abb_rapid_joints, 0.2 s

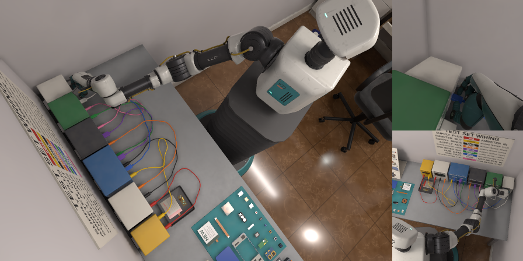R joints 27 37 52 -13 -61 106, 485 -690 39, 39 -19 -90, -26 -96 10, 8, tips 17 31 106, 18 62 109, 6 45 63, -10 43 55, -22 42 51. Torso joints 334. Base. Camera 661 -114 1118, -34 -5 -94, -61 77 18
MoveAbsJ [27.5,36.6,52.2,-12.9,-60.8,105.9], vmax, fine, tool0;
g_MoveTo 7.9;
Set_thumb [17.4,30.7,106.0];
Set_index [18.0,62.4,108.7];
Set_middle [6.4,44.9,62.9];
Set_ring [-10.0,43.4,55.4];
Set_little [-22.0,41.7,50.9];
Set_torso [334.5];
Set_base [0.0,0.0,0.0];

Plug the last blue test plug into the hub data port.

MoveAbsJ [19.1,41.9,67.0,-2.8,-68.7,105.5], vmax, fine, tool0;
g_MoveTo 12.3;
Set_thumb [17.4,25.7,106.0];
Set_index [17.0,67.4,107.7];
Set_middle [6.4,43.9,66.9];
Set_ring [-9.9,41.4,59.4];
Set_little [-22.0,40.7,53.9];
Set_base [0.1,0.0,0.0];
